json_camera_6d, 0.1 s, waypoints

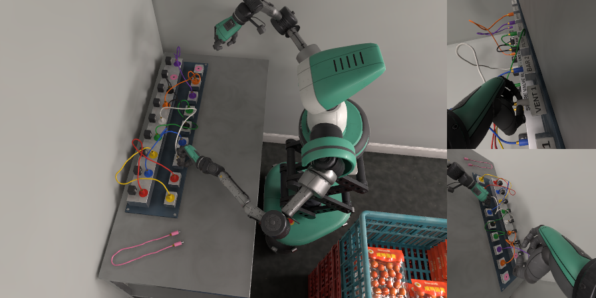R 3 -416 1454, -12 31 94, -86 45 -25, 11, tips 17 28 106, 17 66 108, 7 44 74, -10 40 66, -21 39 59. L -209 41 1567, -89 25 38, 13 94 -33, 1, tips 12 -36 105, 18 -59 108, 7 -46 62, -10 -43 56, -22 -42 51. Base. Camera 1412, -2 -52 -86
{"right": {"position": [0.003, -0.416, 1.454], "rotation": [0.501, 0.838, -0.216, -0.857, 0.447, -0.255], "gripper": 0.011, "thumb": [0.017, 0.028, 0.106], "index": [0.017, 0.066, 0.108], "middle": [0.007, 0.044, 0.074], "ring": [-0.010, 0.040, 0.066], "little": [-0.021, 0.039, 0.059]}, "left": {"position": [-0.209, 0.041, 1.567], "rotation": [0.435, 0.243, 0.867, 0.129, 0.936, -0.327], "gripper": 0.001, "thumb": [0.012, -0.036, 0.105], "index": [0.018, -0.059, 0.108], "middle": [0.007, -0.046, 0.062], "ring": [-0.010, -0.043, 0.056], "little": [-0.022, -0.042, 0.051]}, "base": [0.000, 0.000, 0.000]}

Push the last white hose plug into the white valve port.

{"right": {"position": [-0.002, -0.416, 1.454], "rotation": [0.502, 0.839, -0.209, -0.857, 0.448, -0.256], "gripper": 0.012, "thumb": [0.017, 0.028, 0.106], "index": [0.017, 0.066, 0.108], "middle": [0.007, 0.044, 0.074], "ring": [-0.010, 0.040, 0.066], "little": [-0.022, 0.039, 0.060]}, "left": {"position": [-0.211, 0.049, 1.580], "rotation": [0.438, 0.227, 0.870, 0.140, 0.938, -0.316], "gripper": 0.000, "thumb": [0.022, -0.063, 0.086], "index": [0.025, -0.031, 0.086], "middle": [0.007, -0.046, 0.062], "ring": [-0.010, -0.043, 0.055], "little": [-0.022, -0.042, 0.050]}, "base": [0.000, 0.000, -0.001]}
